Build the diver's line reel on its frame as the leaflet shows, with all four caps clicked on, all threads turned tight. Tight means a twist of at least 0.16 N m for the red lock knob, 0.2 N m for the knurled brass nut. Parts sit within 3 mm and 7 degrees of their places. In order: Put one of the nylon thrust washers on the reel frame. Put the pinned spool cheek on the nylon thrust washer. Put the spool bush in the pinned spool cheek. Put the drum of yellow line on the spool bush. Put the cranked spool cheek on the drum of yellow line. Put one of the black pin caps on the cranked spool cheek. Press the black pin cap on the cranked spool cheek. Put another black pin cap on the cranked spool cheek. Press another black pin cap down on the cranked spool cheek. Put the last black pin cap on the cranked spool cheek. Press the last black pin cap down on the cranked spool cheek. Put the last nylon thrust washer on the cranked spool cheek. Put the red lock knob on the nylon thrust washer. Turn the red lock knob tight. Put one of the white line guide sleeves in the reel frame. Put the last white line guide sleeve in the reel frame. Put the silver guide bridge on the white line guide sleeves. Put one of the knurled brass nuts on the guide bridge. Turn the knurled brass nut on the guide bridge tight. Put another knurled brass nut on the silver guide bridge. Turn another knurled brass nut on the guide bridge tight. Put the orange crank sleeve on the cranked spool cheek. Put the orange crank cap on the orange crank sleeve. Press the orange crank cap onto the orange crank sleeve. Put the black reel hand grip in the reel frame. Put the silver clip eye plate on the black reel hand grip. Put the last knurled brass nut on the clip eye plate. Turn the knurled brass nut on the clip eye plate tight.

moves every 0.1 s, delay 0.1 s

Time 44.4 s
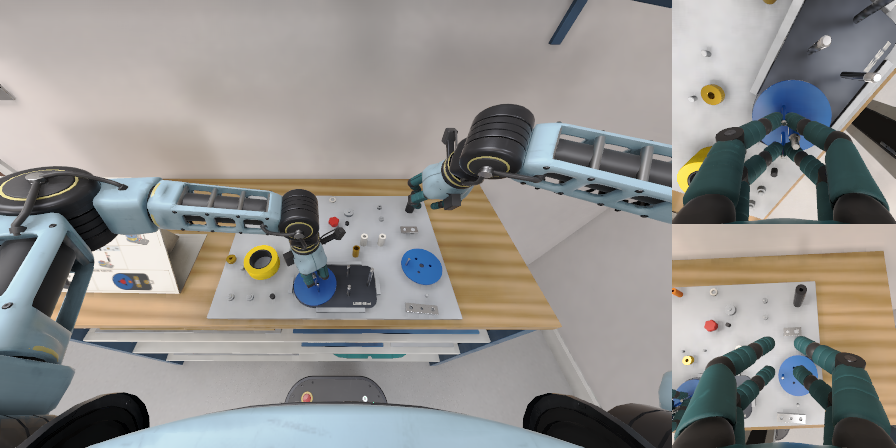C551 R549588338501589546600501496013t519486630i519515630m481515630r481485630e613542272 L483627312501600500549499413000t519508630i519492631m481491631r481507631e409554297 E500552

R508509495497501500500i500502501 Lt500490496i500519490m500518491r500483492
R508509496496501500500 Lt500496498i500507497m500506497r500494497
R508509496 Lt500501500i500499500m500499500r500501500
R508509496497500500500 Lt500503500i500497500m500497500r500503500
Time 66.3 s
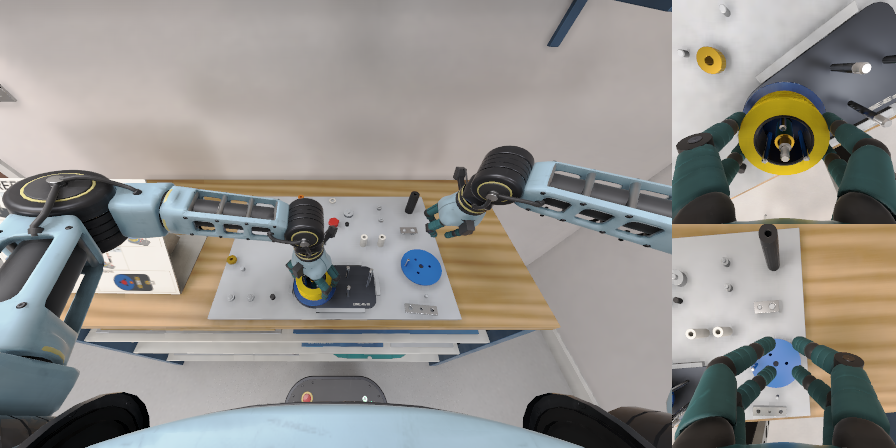C551 R562608333502596529600500493016t519484631i519516631m481517631r481484631e617547266 L484631310500600499581500442076t519546631i519454632m481454631r481546632e411556298 E500552

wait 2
L499500499t500494500i501509500m501510500r501491500
Lt500499500i500500501m500499500r500499500
Lt500502500i500498500m500498500r500502500
Lt500504500i500496500m500496500r500504500
Lt500507500i500494500m500494500r500507500
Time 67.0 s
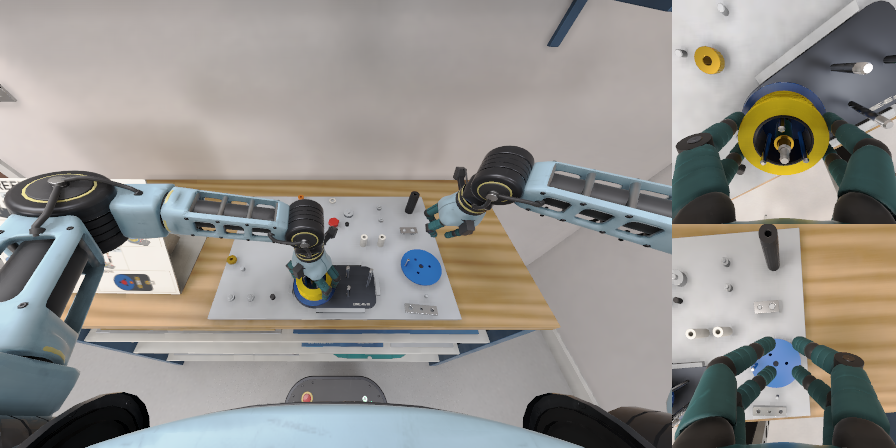C551 R562608333502596529600500493016t519484631i519516631m481517631r481484631e617547266 L484631310500600499581500442079t519547631i519452632m481451631r481547631e411556298 E500552

Lt500507500i500494500m500494500r500507500
Lt500504500i500496500m500497500r500504500
Li500499499
hold
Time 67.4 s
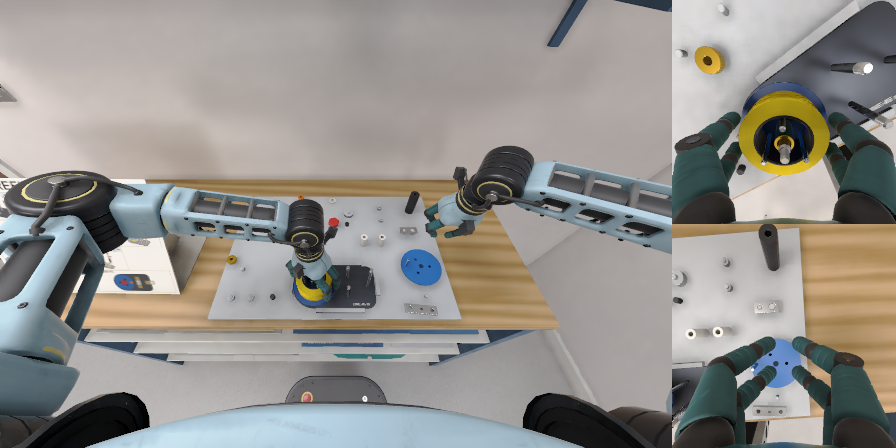C551 R562608333502596529600500493016t519484631i519516631m481517631r481484631e617547266 L484631310500600499581500442091t519554631i519447631m481446631r481554632e411556298 E500552

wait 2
Li500499500
L499496499
L499490499
L499482499
L499477499
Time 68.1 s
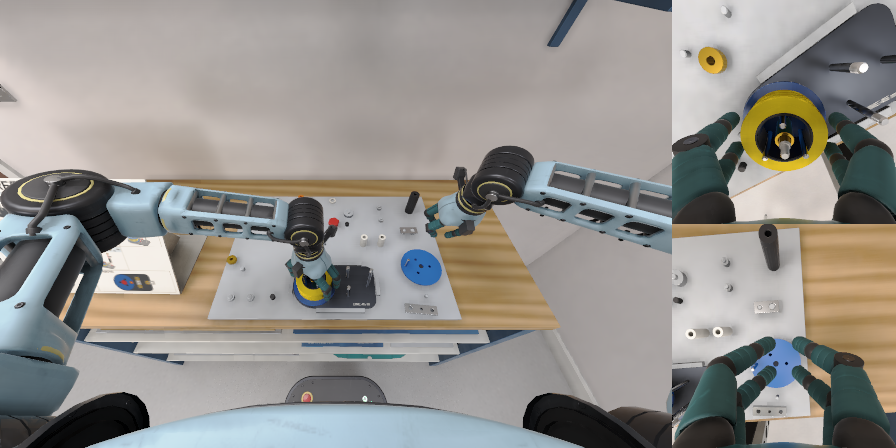C551 R562608333502596529600500493016t519484631i519516631m481517631r481484631e617547266 L484629310500600499581500442092t519554631i519446631m481446631r481554632e411555298 E500552

L497473502501499500500
L494471506502497499500
R498500498500505500500 L488473513503494498500t499489500i500512500m500511500r500490500
R494501497499513500500 L483479520504491497500
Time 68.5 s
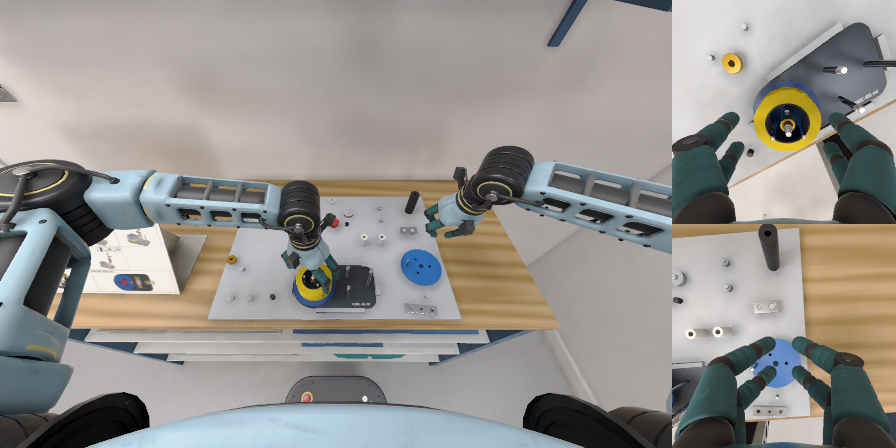C551 R562608333502596529600500493016t519484631i519516631m481517631r481484631e617547266 L483620311501600501583500444092t519554631i519446631m481446631r481554632e409551298 E500552

R489503496498526500500 L478485526505488497500t500489500i500512500m500511500r500490500
R485506496496539500500 L476490528505487497500t500489500i500511500m500510500r500490500
R482508496495549500500e475496536 L476493530506486497500t500489500i500512500m500511500r500490500e484494490
R481509497495555501500 L476494530507486498500t500489500i500512500m500511500r500490500
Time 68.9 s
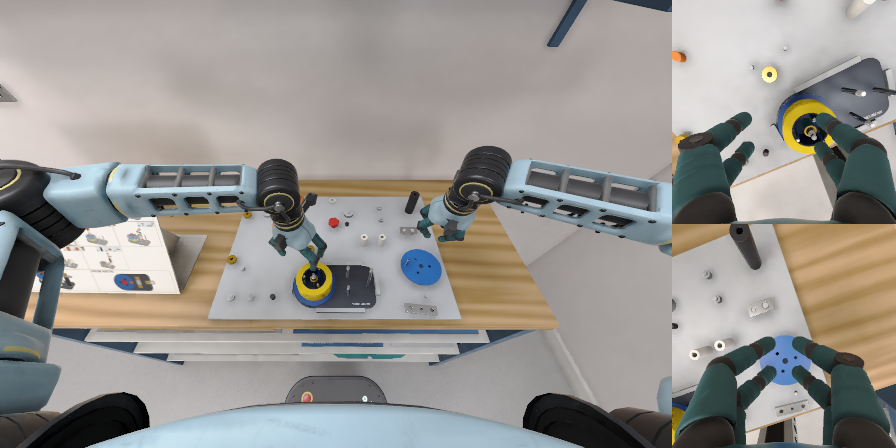C551 R559610332511597524591500459016t519484631i519516631m481517631r481484631e614547272 L476615321504600507590499456062t519539631i519460631m481460632r481542632e402549294 E500552

R482508498495559502500 L476495529507486498500t500488500i500512500m500511500r500489500
R483509498496560503500 L476496528507486498500t500488500i500512500m500512500r500488500
R485509499496560504500 L477496529507486498500t500489500i500512500m500513500r500487500
R487509500497559504500 L477495529507486498500t500494499i500506499m500506499r500488499
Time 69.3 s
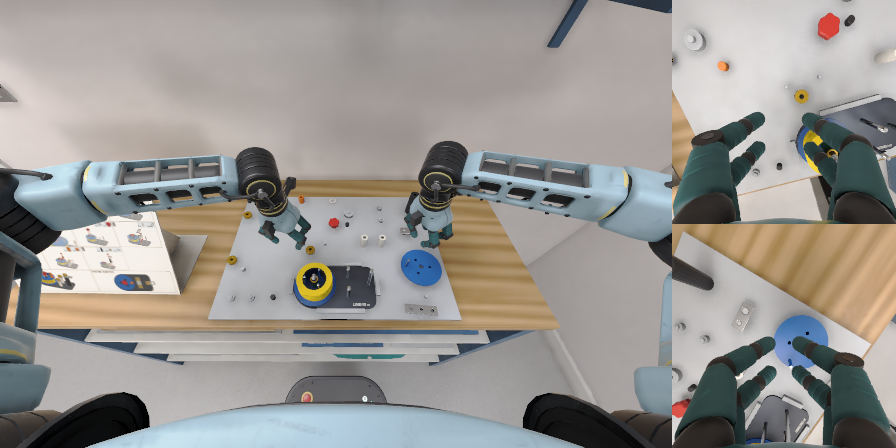C551 R552614331519598504533497406016t519484631i519516631m481517631r481484631e603548285 L467613333505598517597499474031t519523631i519476631m481475632r481527632e396548289 E500552

R489509500498559505500e489507510 L477495529507486499500t500496499i500505499m500506499r500493499
R491509500499559506500e495506505 L477495529508486499500t500497499i500504499m500504499r500496499
R494509499501559506500e500505500 L478496529508486500500t500494498i500509497m500510497r500492497
R496509498501559506500 L478496529508486500500t500499500i500503500m500503499r500496499
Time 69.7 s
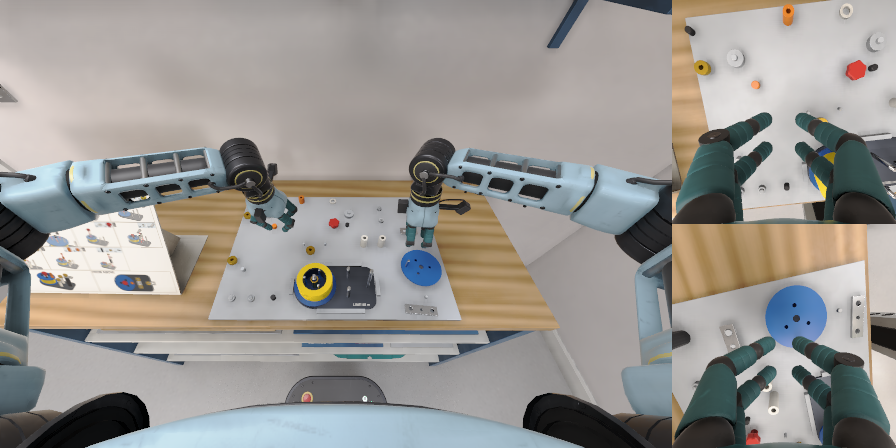C551 R549617331511599491470495405016t519484631i519516631m481517631r481484631e601550287 L460612343504597525599499489022t519519630i519481630m481480631r481520631e395548288 E500552

R497509497502560505500 L478495529507486500500t500495499i500508498m500509497r500490497
R498509496503560505500 L477495529507486501500t500503502i500496502m500497502r500503502
R499509494504558504500 L478495528507487501500t500503501r500504502
R500508493504555504500 L480496526507488501500m500495502
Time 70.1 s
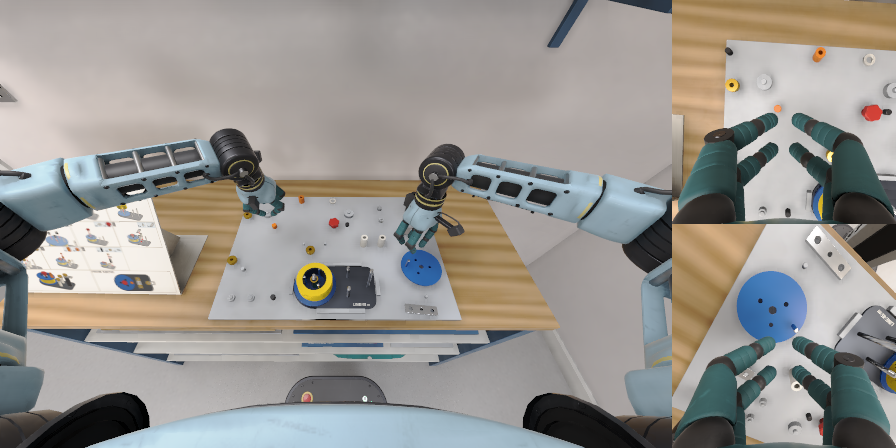C551 R547621330497600492410494458016t519484631i519516631m481517631r481484631e605553283 L450610356498594534600500509018t519518631i519483630m481484630r481516631e394548287 E500552

R500507492504547503500 L482496523507489501500
R500505493503536502500 L484497520506490501500i500499500r500501500
R500503495502523501500 L487497517505492501500
L490498513504494501500
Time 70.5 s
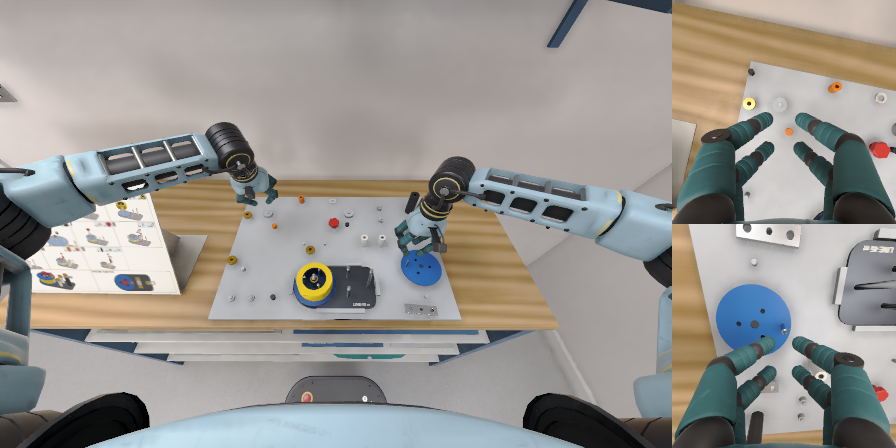C551 R547623328492600499400492504016t519484631i519516631m481517631r481484631e608554279 L444609364492592539598499521022t519519631i519481631m481481631r481519631e395548288 E500552

L493498509503495501500
R500500499
hold
hold
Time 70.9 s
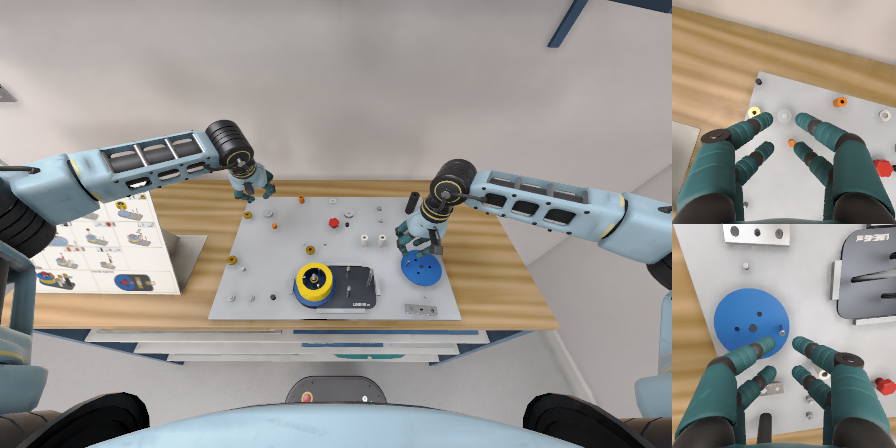C551 R547623328491600499401491507016t519484631i519516631m481517631r481484631e609555279 L443609366490591541597500525022t519519631i519481631m481481631r481519631e396548289 E500552

hold
hold
hold
R501500499
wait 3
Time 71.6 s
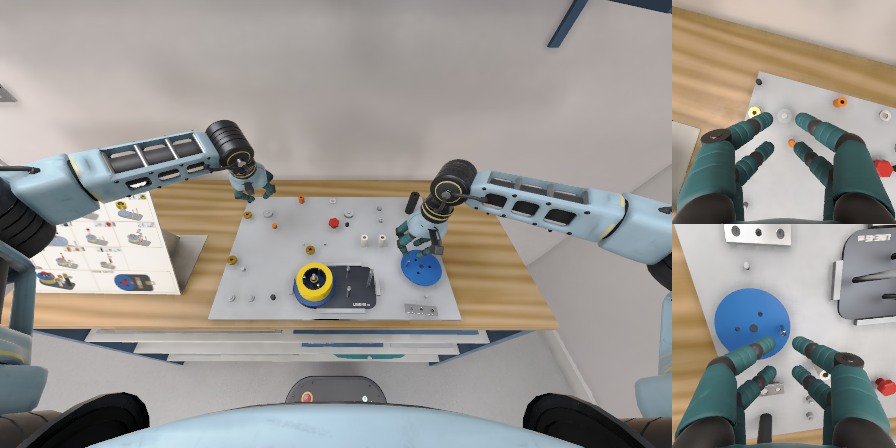C551 R547623328491600499401491507016t519484631i519516631m481517631r481484631e609555279 L443609366490591541597500525022t519519631i519481631m481481631r481519631e396548289 E500552

R499510498500500498500
R498521498501499496500e493502508
R498528498501499495500e490506510
R499526498501499494500
R499518498
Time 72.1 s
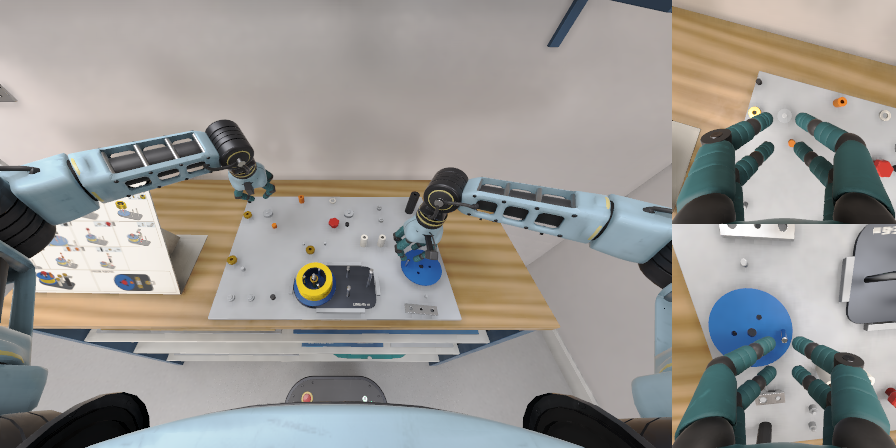C551 R547629328495600500400495507016t519484631i519516631m481517631r481484631e607555281 L443609366490591541597500525022t519519631i519481631m481481631r481519631e396548289 E500552

hold
hold
hold
R500501498501499500500
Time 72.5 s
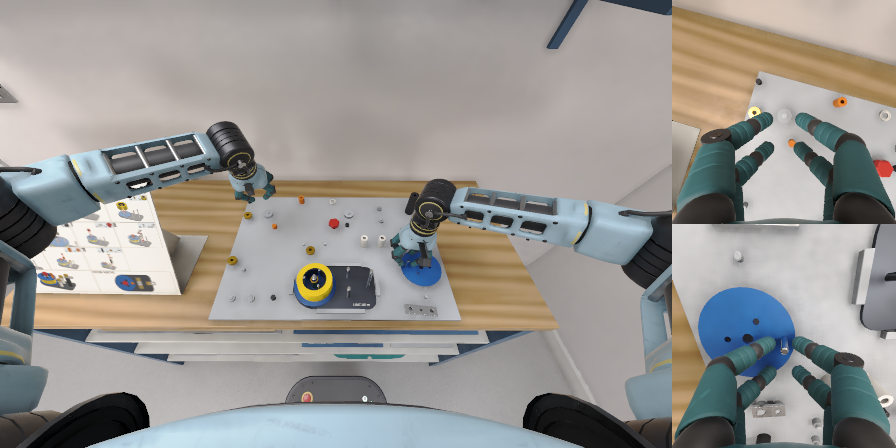C551 R547635328499600500400499506016t519484631i519516631m481517631r481484631e605558282 L443609366490591541597500525022t519519631i519481631m481481631r481519631e396549289 E500552

R499502499501499499500
R499504499
R499504499
R500503499
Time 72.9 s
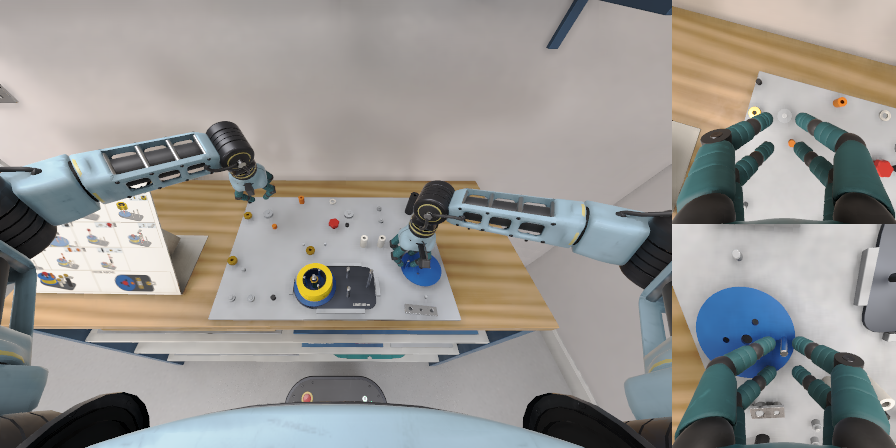C551 R546636328499600501400499505016t519484631i519516631m481517631r481484631e605558283 L443609366490591541597500525022t519519631i519481631m481481631r481519631e396549289 E500552

hold
hold
R500500499t500505500i500495500m500495500r500505500
hold
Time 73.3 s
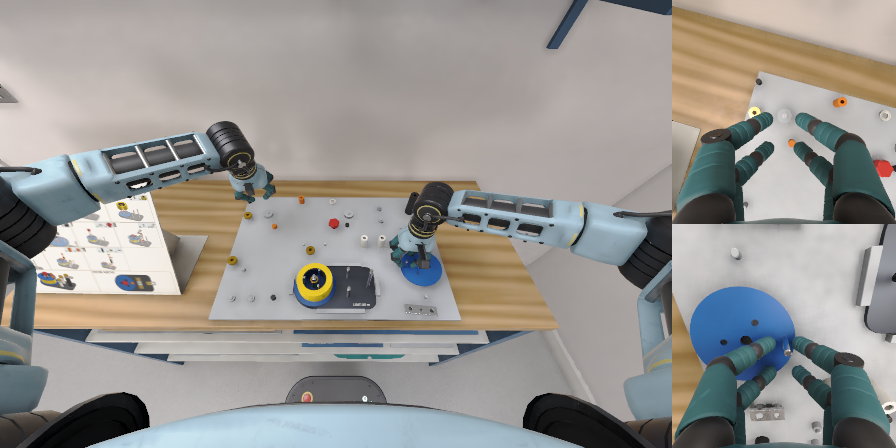C551 R546636328499600501400499505016t519484631i519516631m481516631r481484631e605558283 L443609366490591541597500525022t519519631i519481631m481481631r481519631e396549289 E500552

Rt500505500m500495500r500505500
Rt500505500i500495500m500495500r500505500
Rt500505500i500495500m500495500r500505500
Rt500505500i500498500m500495500r500505500
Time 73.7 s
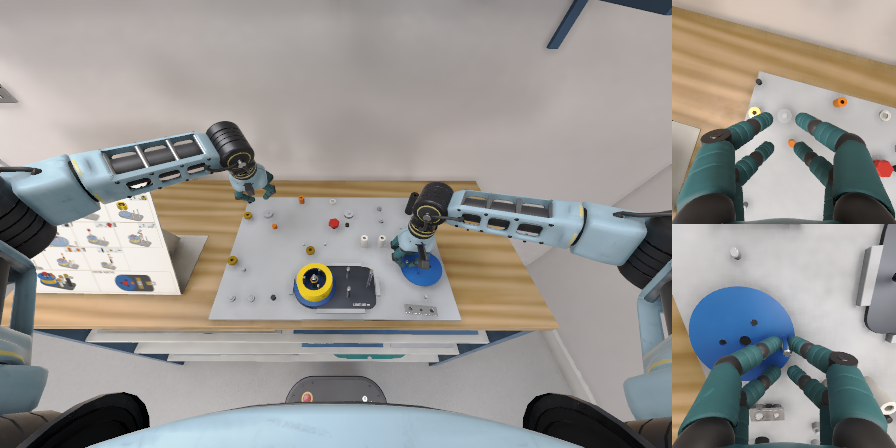C551 R546636328499600501400499505004t519491632i519511631m481510631r481490631e605559283 L443609366490591541597499525022t519519631i519481631m481481631r481519631e396549289 E500552

Rt500500499i500500499m500495500r500505500
Rt500503498i500494497m500497498r500503498
Rt500506497i500488495m500493496r500507496
Rt500509496i500486494m500490494r500510494
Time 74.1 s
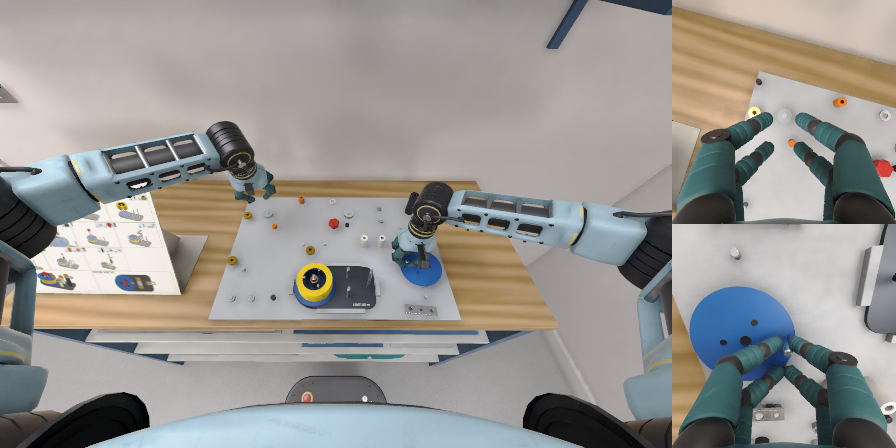C551 R546636328499600501400499505004t519491631i519511631m481507631r481493631e605558283 L443609366490591541597500525022t519519631i519481631m481481631r481519631e396549289 E500552

R500498499t500508497i500487495
R500492498m500491496r500509496
R500485498
R500479499
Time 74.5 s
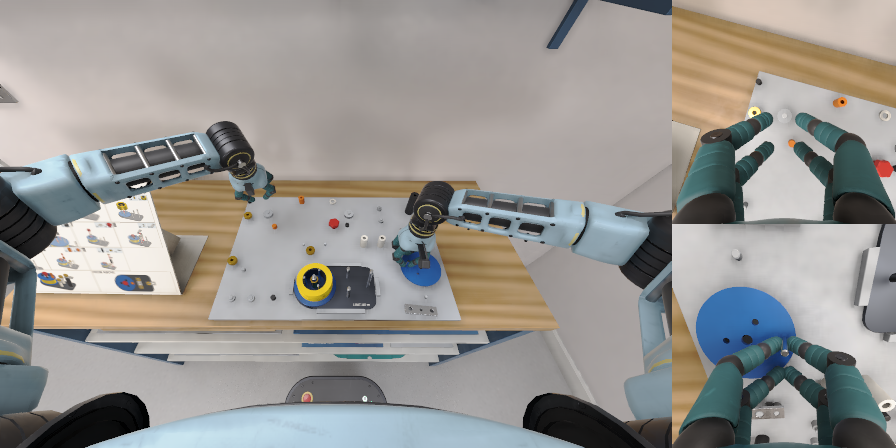C551 R546634328499600501400499505002t519491631i519509631m481506630r481494630e605558282 L443609366490591541597500525022t519519631i519481631m481481631r481519631e396549289 E500552

R500478499
R500484499
R500492499
hold
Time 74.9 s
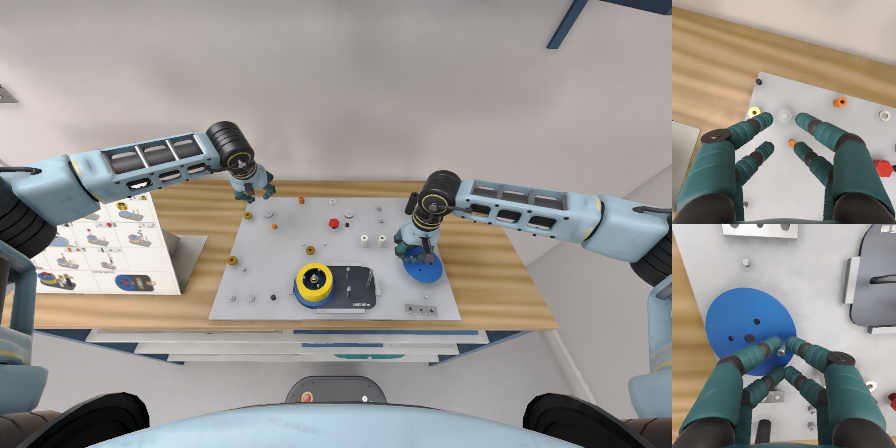C551 R547629328499600501400499505002t519491631i519509631m481506630r481494630e606556282 L443609366490591541597500525022t519519631i519481631m481481631r481519631e396549289 E500552

hold
hold
R500487499t500511495i500487494m500489494r500511494
R499474499500499500500t500516492i500479490m500481490r500519490
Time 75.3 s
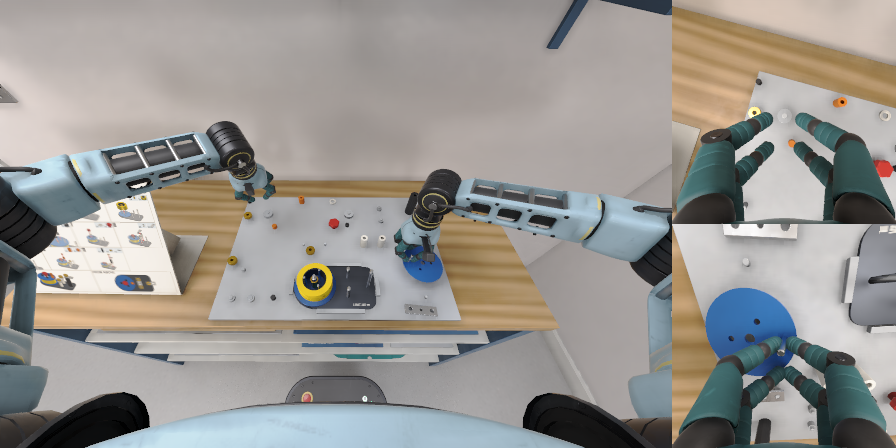C551 R546628328499600501400499505002t519491631i519509631m481506630r481494630e606555282 L443609366490591541597500525022t519519631i519481631m481481631r481519631e396549289 E500552

R497460498500495500500t500518490i500476487m500478487r500522487
R492455497500490499500
R485461496500481499500e492484507
R479473494500473499500t500517491e489487511
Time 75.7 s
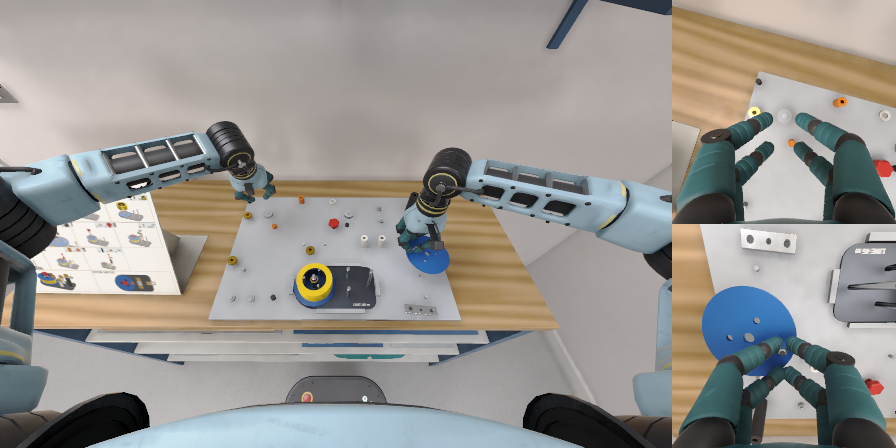C551 R544613327500600501400500494000t519492631i519509631m481505630r481495630e606550282 L443609366490591541597500525022t519519631i519481631m481481631r481519631e395549289 E500552

R476486493500467498500
R475494492500466498500
R475498491500465499500
R475499490500465499500
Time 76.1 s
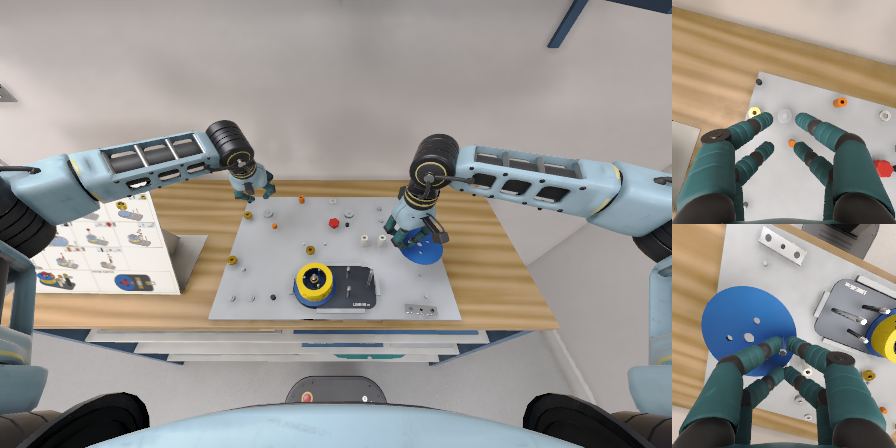C551 R537609325501600501409502459000t519492631i519509631m481505630r481495630e603548285 L443609366490591541597500525022t519519631i519481631m481481631r481519631e396548289 E500552

R476500490501465499500
R476500490501466499500
R477500489501466500500
R477500489501466500500
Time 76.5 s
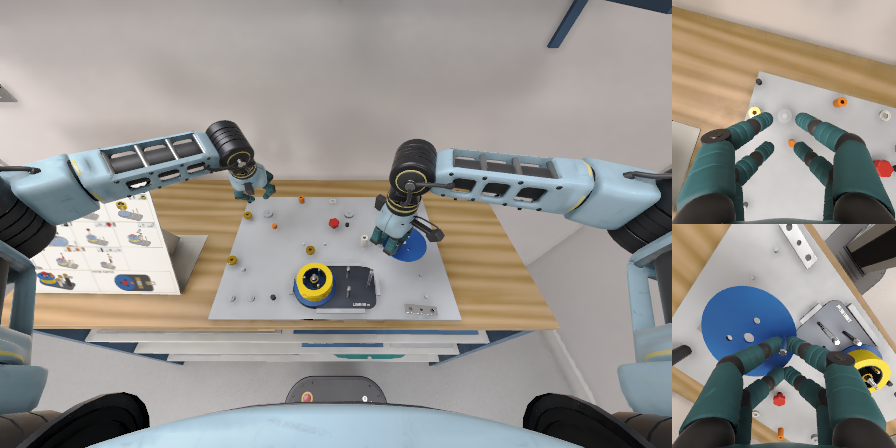C551 R528610322502600503434503425000t519492631i519509631m481505630r481495630e598548290 L443609366490591541597500525022t519519631i519481631m481481631r481519631e396548289 E500552

R478500488501466500500
R479500488502466500500e487497508
R480499488502466500500
R480499488502466500500
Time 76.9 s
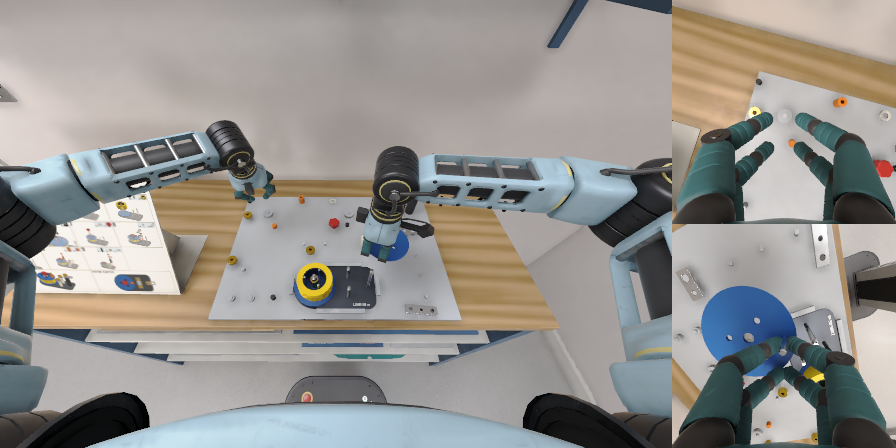C551 R520610318500600505472505404000t519492631i519509631m481505630r481495630e593548293 L443609366490591541597500525022t519519631i519481631m481481631r481519631e396548289 E500552

R481499488501466500500
R481500488501465500500
R482500488501465501500
R482500488502465501500
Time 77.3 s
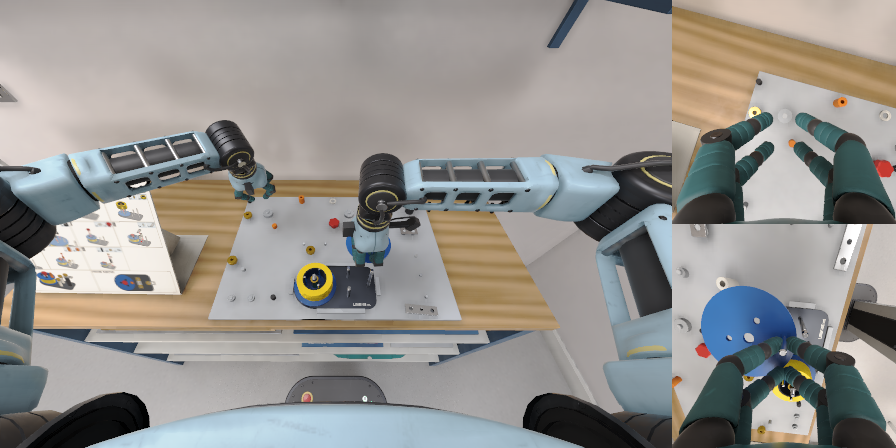C551 R512610314498600506520506402000t519492631i519509631m481505630r481495630e588548296 L443609366490591541597500525022t519519631i519481631m481481631r481519631e396548289 E500552

R483500488502466501500
R484500488502466501500
R485500489501466501500
R485500489501466501500
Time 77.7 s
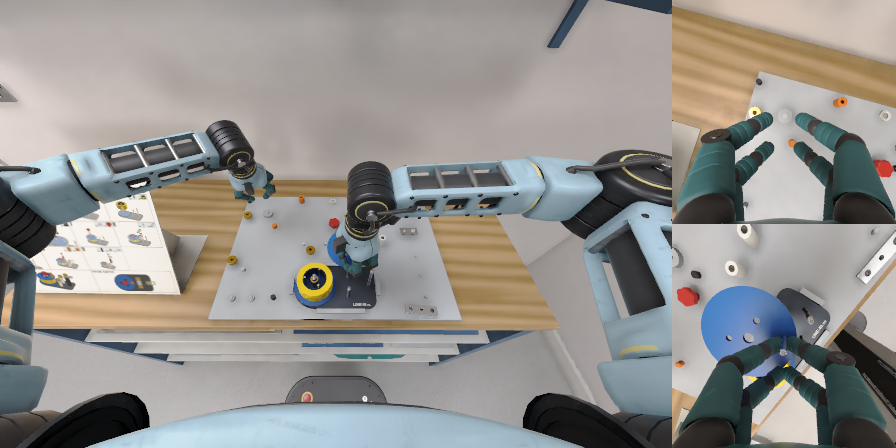C551 R506610311495600506554508416000t519492631i519509631m481505630r481495630e585548297 L443609366490591541597499525022t519519631i519481631m481481631r481519631e396548289 E500552

R485500490501466502500
R486500490501466502500e492499503
R486500491501466502500
R487501492501465502500
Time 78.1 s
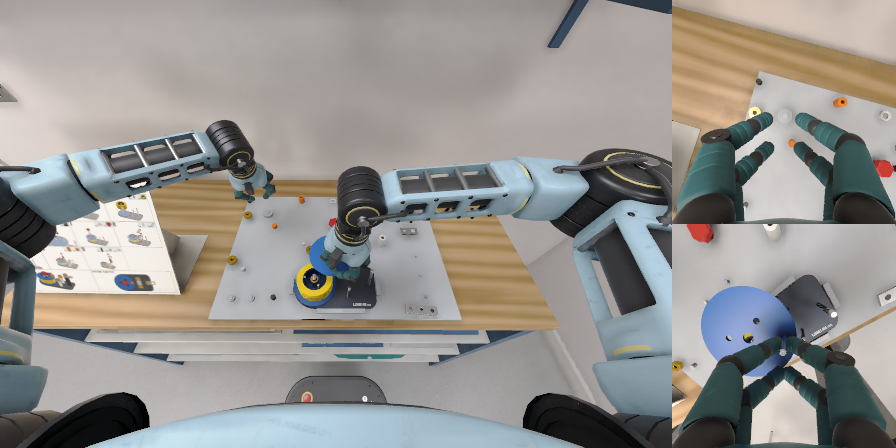C551 R500610307491599504587510451000t519492631i519509631m481505630r481495630e581548299 L443609366490591541597500525022t519519631i519481631m481481631r481519631e396548289 E500552

R487505492501465502500
R488510493501467502500
R491517494500475501500
R494520496500483501500
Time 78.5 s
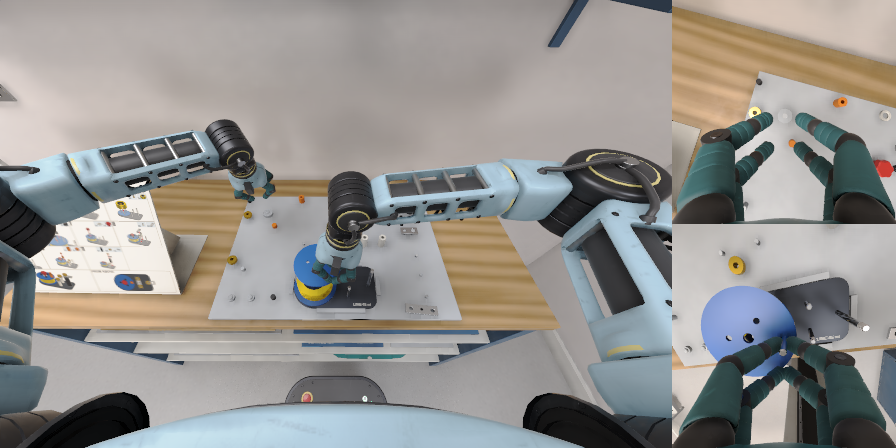C551 R496612305488599501598512486000t519492631i519509631m481505630r481495630e579550300 L443609366490591541597499525022t519519631i519481631m481481631r481519631e396548289 E500552

R497516498
hold
hold
Rt500512495i500483492m500486493r500514493
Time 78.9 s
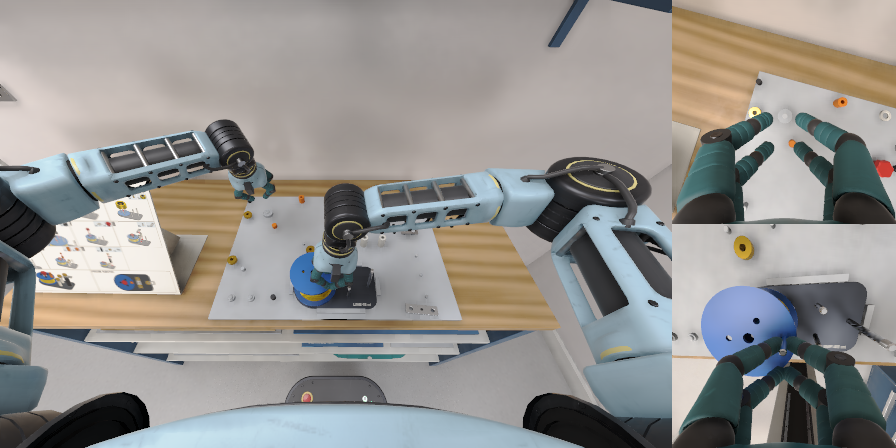C551 R495618305488599499599512496000t519492631i519509631m481505630r481495630e577553300 L443609366490591541597499525022t519519631i519481631m481481631r481519631e396548289 E500552

Rt500508497i500489496m500492496r500508496
R501499499
hold
R502499499
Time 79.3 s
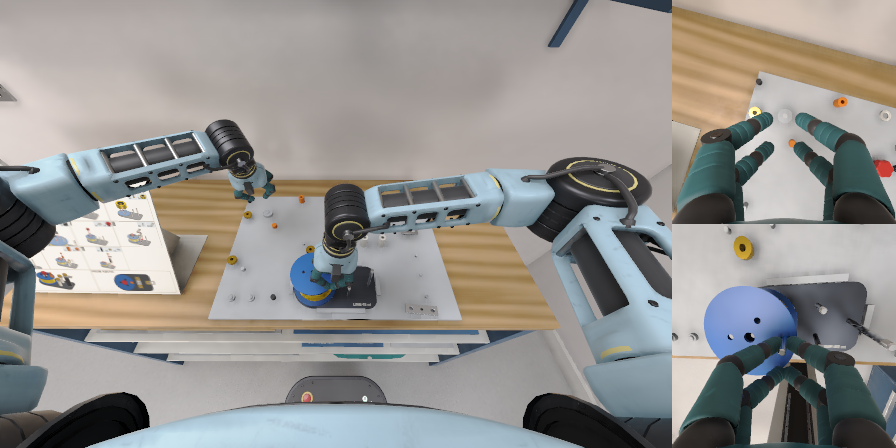C551 R495617305488599499599512496002t519492631i519510631m481506630r481494630e577553300 L443609366490591541597499525022t519519631i519481631m481481631r481519631e396548289 E500552

hold
hold
hold
R501499499500499500500
R500499498500498498500
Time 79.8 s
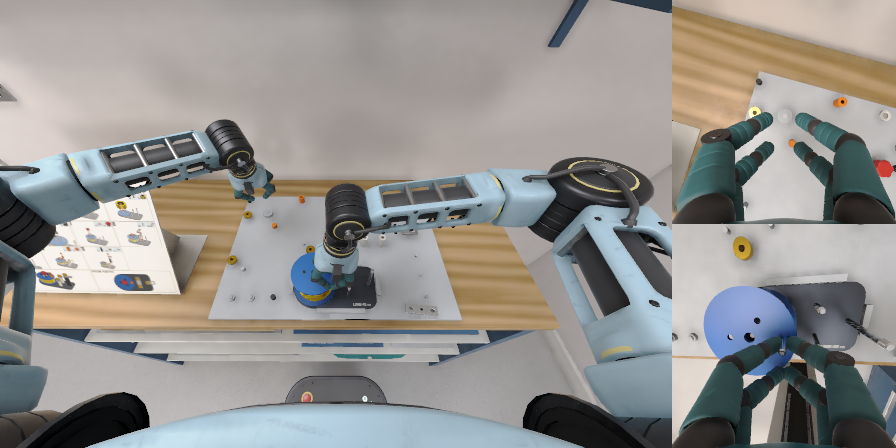C551 R495617305488599499599512496002t519492631i519510631m481506630r481494630e578553300 L443609366490591541597499525022t519519631i519481631m481481631r481519631e396548289 E500552

R500500498500496496500
R500502498
R501504499
R501506499
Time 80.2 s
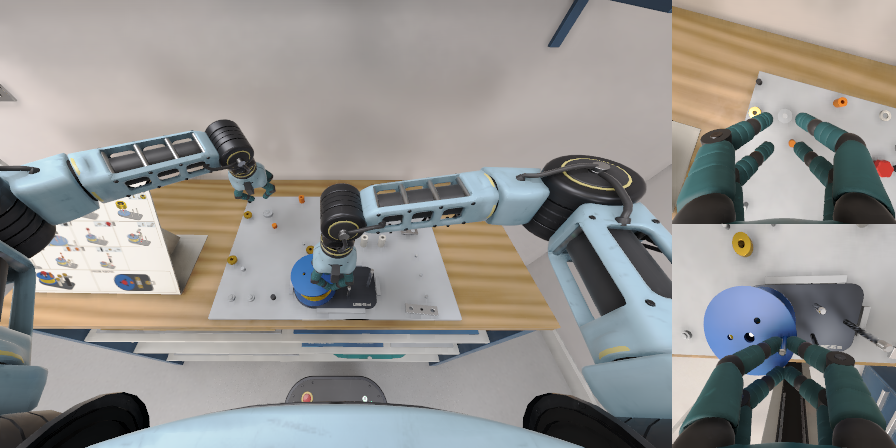C551 R495618304491600499600509499002t519492631i519510631m481506630r481494630e576552301 L443609366490591541597499525022t519519631i519481631m481481631r481519631e396548289 E500552

R501506499
R501506499
R500506499501500500500
R500507499
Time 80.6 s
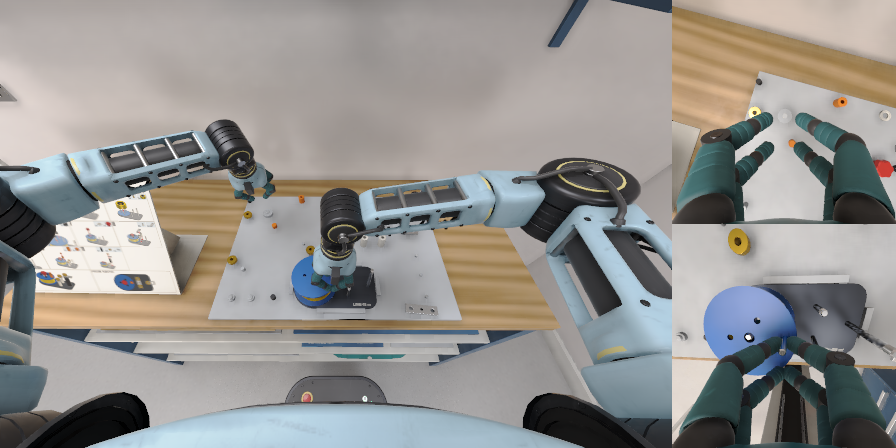C551 R495620304491600499600509499002t519492631i519510631m481506630r481494630e575553301 L443609366490591541597499525022t519519631i519481631m481481631r481519631e396548289 E500552

R500506499
R501504499
hold
hold
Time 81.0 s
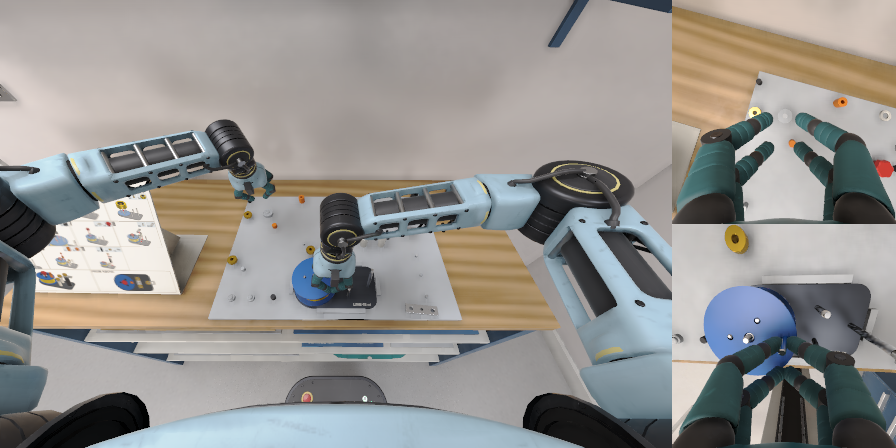C551 R495622304492600499600508500002t519492631i519510631m481506630r481494630e575554301 L443609366490591541597499525022t519519631i519481631m481481631r481519631e396548289 E500552

hold
hold
R501501499
R501503499
R501504499
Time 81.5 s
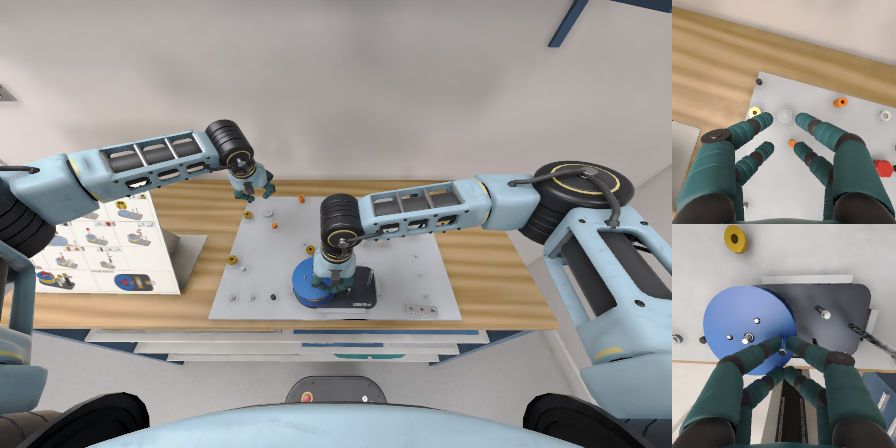C551 R495623304491600499600509500002t519492631i519510631m481506630r481494630e575555301 L443609366490591541597499525022t519519631i519481631m481481631r481519631e396548289 E500552

R500503499
hold
hold
R501500498
hold
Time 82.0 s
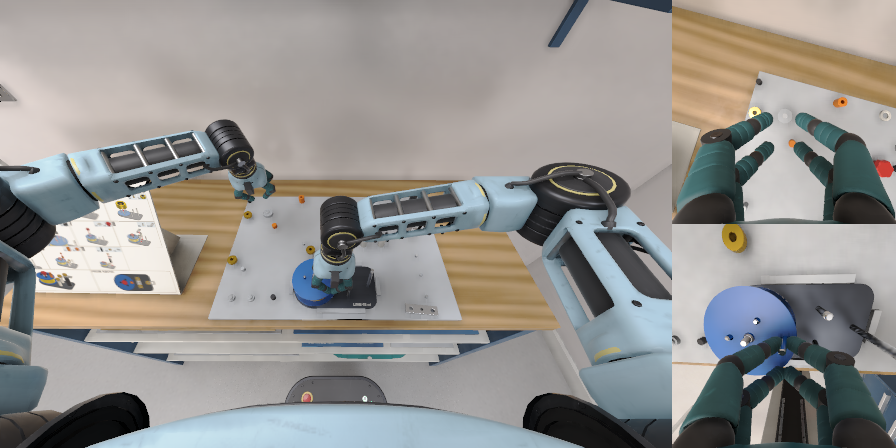C551 R495624304491600499600509500002t519492631i519510631m481506630r481494630e575555301 L443609366490591541597499525022t519519631i519481631m481481631r481519631e396548289 E500552

hold
Rt500507497i500491496m500493497r500507497
Rt500502499i500497499m500498499r500502499
Rt500499500i500501500m500501500r500499500
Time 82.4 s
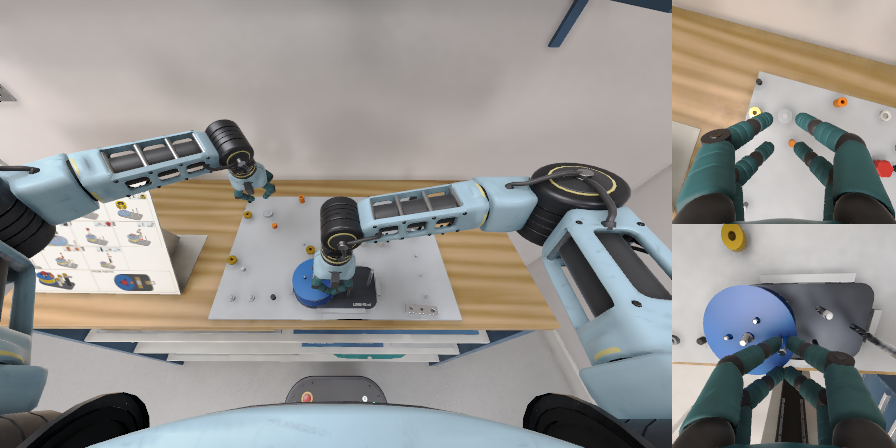C551 R495624304491600499600509500002t519491631i519510631m481506630r481494630e575555301 L443609366490591541597499525022t519519631i519481631m481481631r481519631e396548289 E500552

Rt500497500i500503500m500503500r500497500
Rt500495500i500505500m500505500r500495500
Rt500493499i500507499m500507500r500493500
Rt500495500i500504500m500507501r500493501
